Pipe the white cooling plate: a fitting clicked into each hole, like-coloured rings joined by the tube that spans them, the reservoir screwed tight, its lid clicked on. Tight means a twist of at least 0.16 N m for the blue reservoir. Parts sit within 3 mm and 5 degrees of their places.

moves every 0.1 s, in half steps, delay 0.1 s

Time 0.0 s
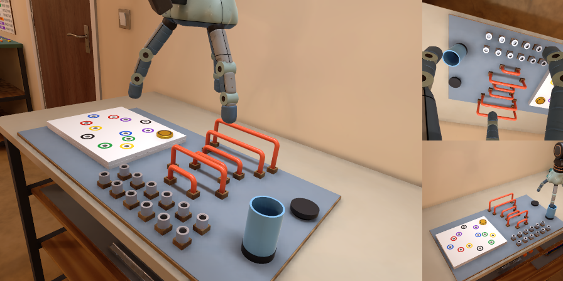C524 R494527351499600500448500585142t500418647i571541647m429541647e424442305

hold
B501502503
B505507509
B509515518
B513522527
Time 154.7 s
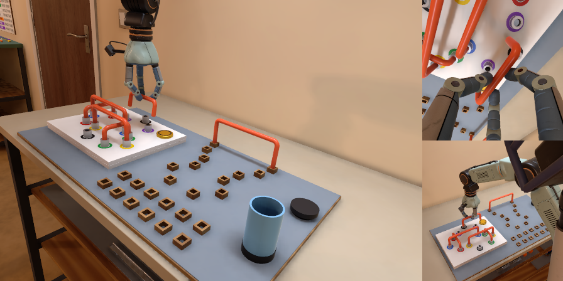C524 R453560453501600499567500575024t500492646i520515647m479515647e420463381

R489520509
R497512503
hold
hold
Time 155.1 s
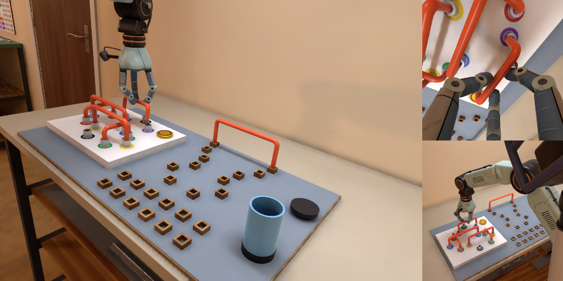C524 R450564456500600500567500575024t500492646i520515647m479515647e420465382

hold
R499506499507500496500
R499510499513500490500
R496510499512500487500
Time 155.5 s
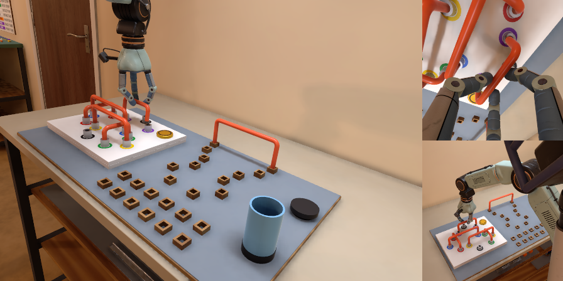C524 R450565455504600505566494574024t500492646i520515647m479515647e419462380

R496510499512500487500
R497510500508500491500
R500510500
R500514500
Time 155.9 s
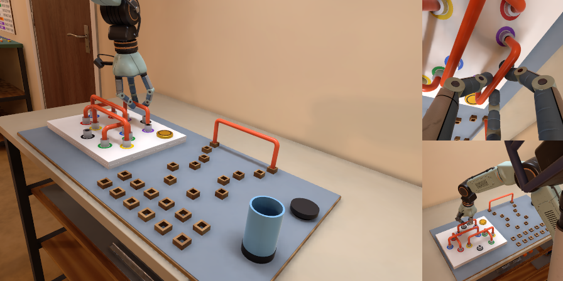C524 R450567455510599511566485574024t500492646i520515647m479515647e417460379

R500516500
R500516500
R500514500
hold
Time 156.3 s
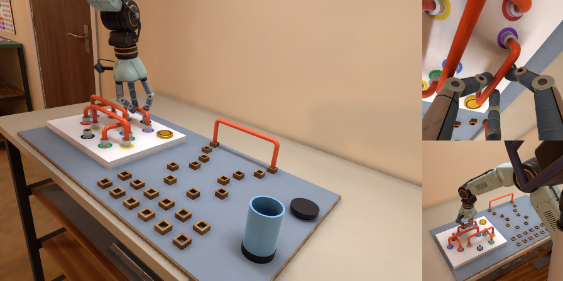C524 R450571455510599510566485574024t500492646i520515647m479515647e418462380

R500502500
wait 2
R503500503t500499501i500498500m500498500
R504498504t500499500i499500500m501500500
R504488504t500498500i502501500m498501500
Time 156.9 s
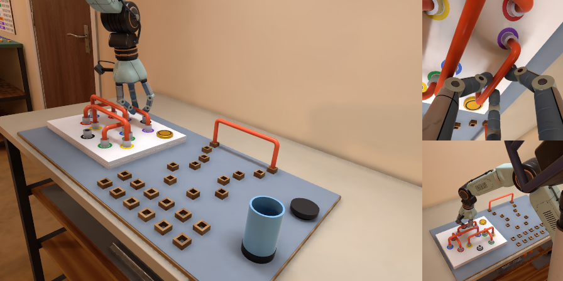C524 R450571456510599510566485574025t500490647i521515647m479515647e418462380

R503480503499500501500t500497499i504503500m496503500
R501480501494500506500t500487500i508503500m492503500
R501482501490500510500t500485500i506501499m494501499
R501486501486500512500t500489500i501497499m499498499
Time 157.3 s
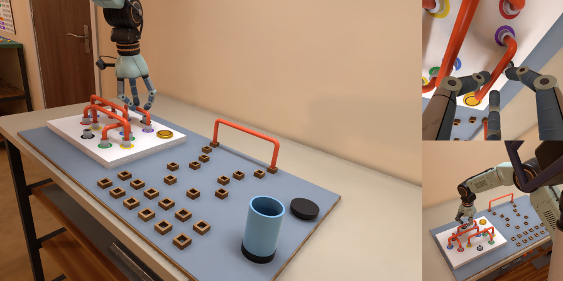C524 R450567456507599508566489574037t500483646i525518647m474518647e419462381

R501488501486500512500i496495499m504496499
R501492501492500509500t500499500m505495500
Ri496497500
hold
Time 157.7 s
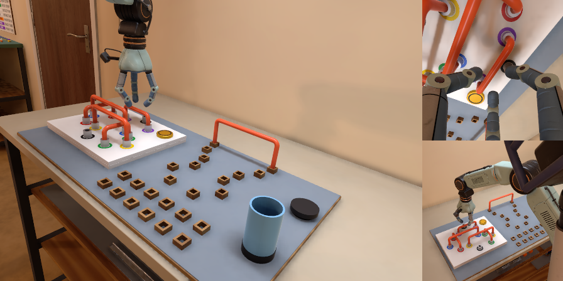C524 R450565456500600500567500575037t500475646i523514646m476514647e420465383

hold
Rt500505500i495497500m505497500
Rt500511500i490494500m511494500
Rt500511500i490494500
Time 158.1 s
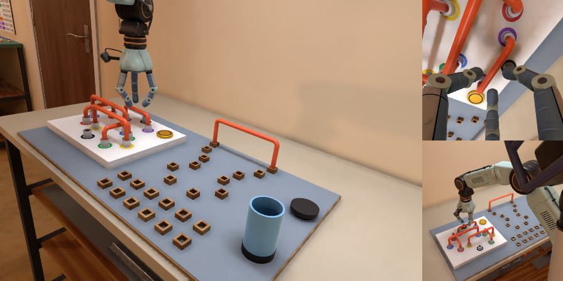C524 R450565456500600500567500575026t500479646i518511647m481511647e420465383

R501500499t500506500i495497499m506497499
R501504499t500504498i494496497m506497497
R501508501t500504500i496498500m504498500
R501512501t500503499i496498498m504498498
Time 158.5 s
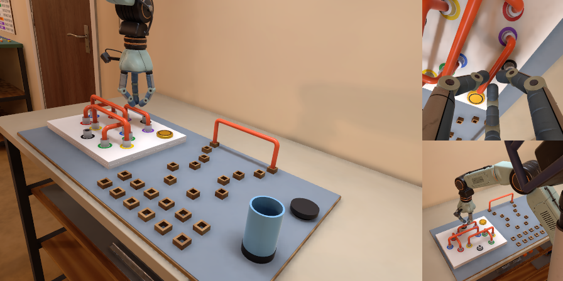C524 R451565456500600500567500575008t500487645i510506645m490506645e420466383

R500518500t500505498i493496496m507496496
R500522500t500501501i500500501m500500501
R500522500t500501500i498499500m502499500
R499524499t500504498i495497498m506497498
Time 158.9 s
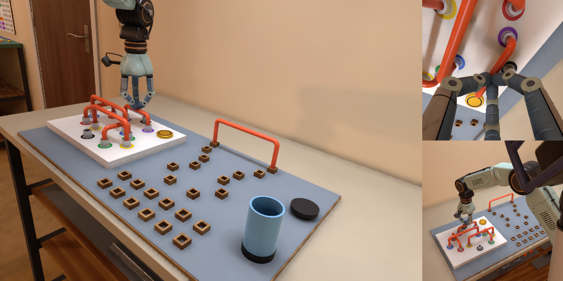C524 R451567456501600501567499575001t500490646i507503643m493503643e421467384

R499528499t500508495i491495495m509496495
R497528497t500505497i494498498m506498498
R497526497t500502499i497500500m503500500
Rt500506497i493498498m507497498
Rt500507497i492497497m508497497
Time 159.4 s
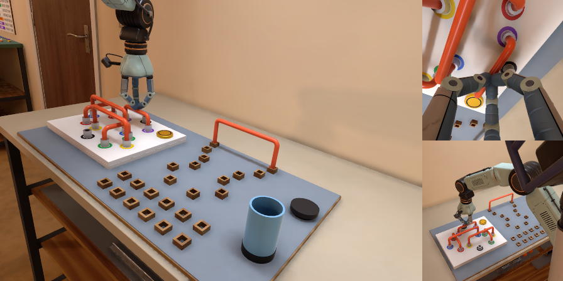C524 R451568457501600501567499575000t500491645i506502642m494502642e421467384

R497522497
R497508497t500502499i497500500m503500500
R504490496t500492501i507505503m493505503
R532470487t500485502i514509504m486509504
R563454475t500486502i514509503m486509503
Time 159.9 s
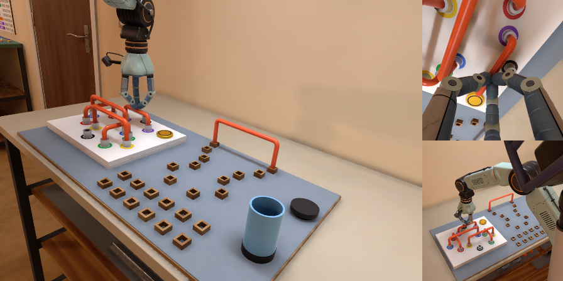C524 R454565455500600500567500575010t500485646i511506645m489506645e422466382

R584458467t500491501i510506502m490506502
R593470467
R600478466
R598482464
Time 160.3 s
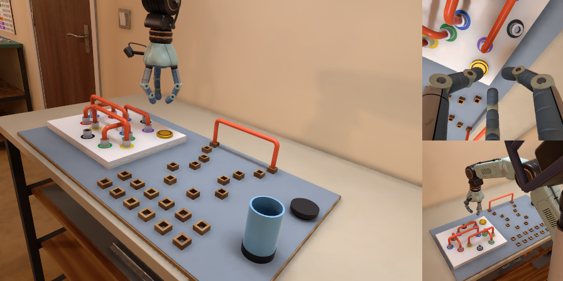C524 R474558448500600501567500575031t500476647i520512647m480512647e429466378

R600486463
R600492463
R601496464
R601498464499500499500
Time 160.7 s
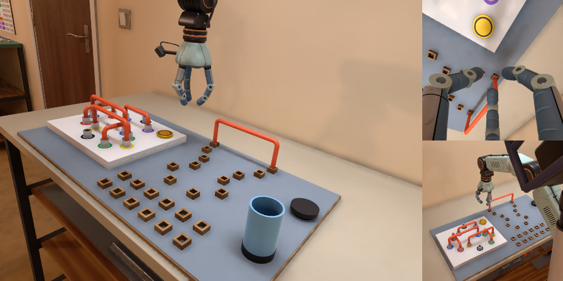C524 R496555440500600501566500575031t500476647i521512647m479512647e440472376

R598502464
R594508466
R584516470
R567522476
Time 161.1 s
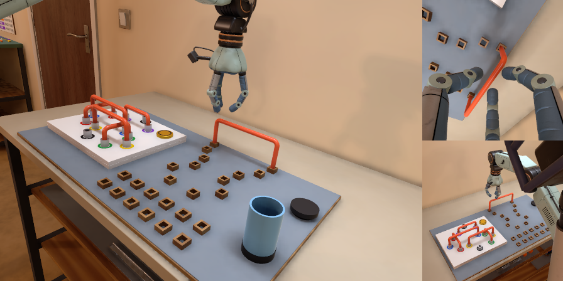C524 R516557433500600500566500575031t500476647i521512647m479512647e452485376

R539524485
R517522494
R504512499
hold
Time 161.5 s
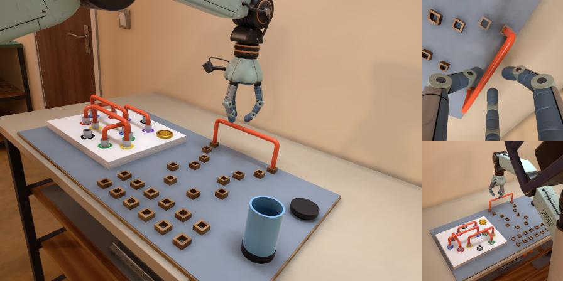C524 R522561431500600500566500575031t500476647i521512647m479512647e455491375

R500500500
hold
R500502500
R496514501
R496526501
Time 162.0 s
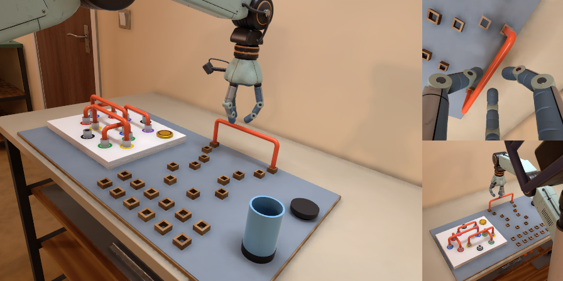C524 R522562431500600500567500575031t500476647i521512647m479512647e455490375

R497526500
R497520497
R497510497
R496502496
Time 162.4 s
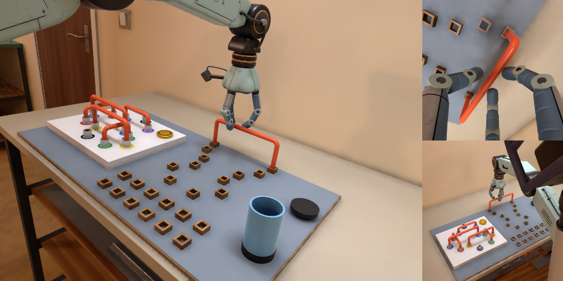C524 R521567431500600500567500575031t500476647i521512647m479512647e455490375

hold
R499500499
hold
hold
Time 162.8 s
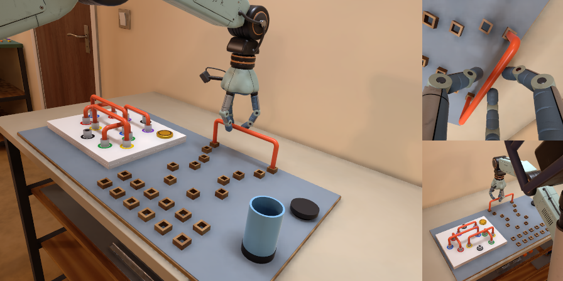C524 R520567430500600500567500575031t500476647i521512647m479512647e454489375

Rt500504501
hold
hold
Rt500504501
Rt500504501
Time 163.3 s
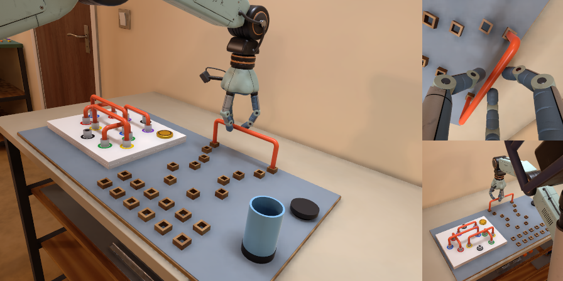C524 R520567430500600500567500575029t500480648i521512647m479512647e454489375

Rt500505500
Rt500507499
Rt500507498
Rt500507498
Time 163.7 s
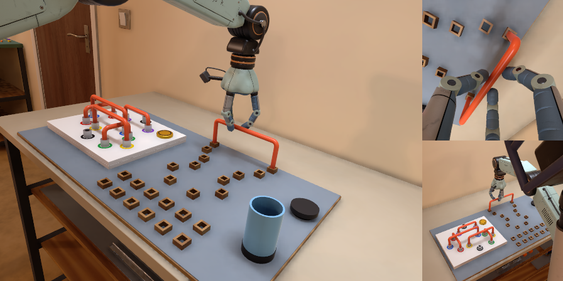C524 R520567430500600500567500575025t500487648i521512647m479512647e454489375

Rt500508497
Rt500509497
Rt500509496
R500498500
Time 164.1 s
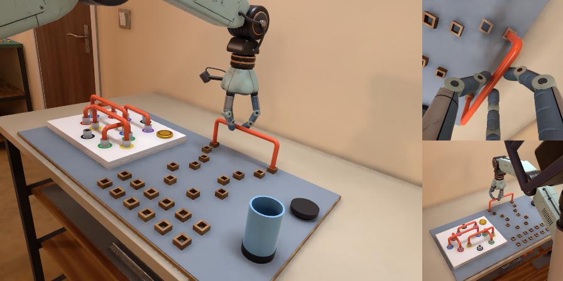C524 R520567430500600500567500575024t500490647i521514647m479514647e454489375

R500482500
R499464499500498500500
R494442500500490500500
R487428502500480500500
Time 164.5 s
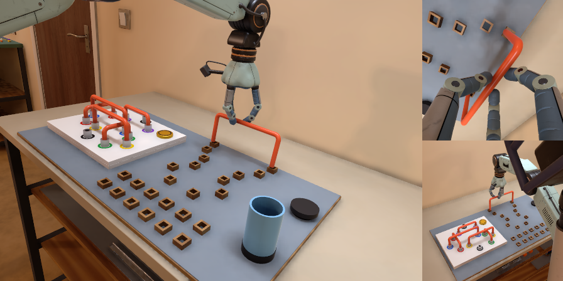C524 R520559430500600500564500577024t500491646i521515647m479515647e453487375

R472426503500472500500
R455432504500466500500
R439442505499464501500
R431452508499464501500
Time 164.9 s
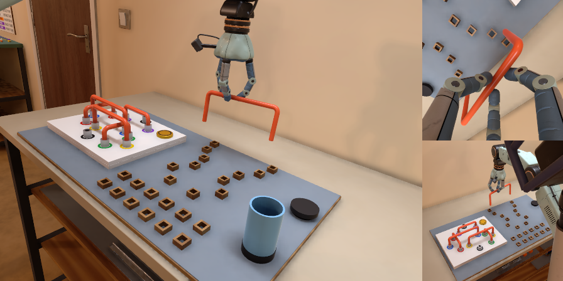C524 R511544431500600501544499590024t500491646i521515647m479515647e446475372

R425462508500464500500
R422468508500464500500
R420474509499464501500
R421480510499466501500
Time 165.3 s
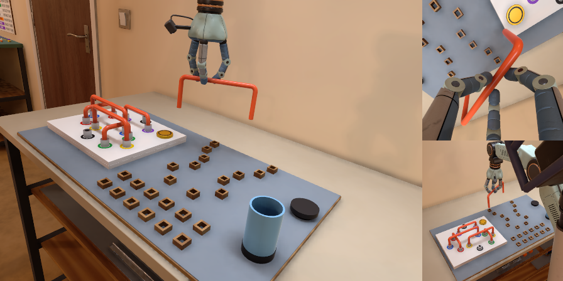C524 R494537433501600501517499598024t500491646i521515647m479515647e435462369

R418484510499466501500
R418488510499464501500
R417492509499464501500
R420496509500466500500
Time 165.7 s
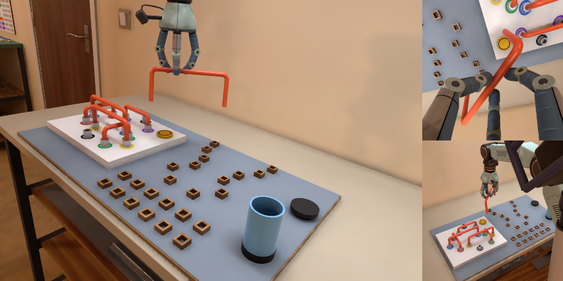C524 R476534435500600500490500600024t500491646i521515647m479515647e425454366

R420502509500466500500
R417506509499464501500
R418510510499464501500
R418514510501464501500
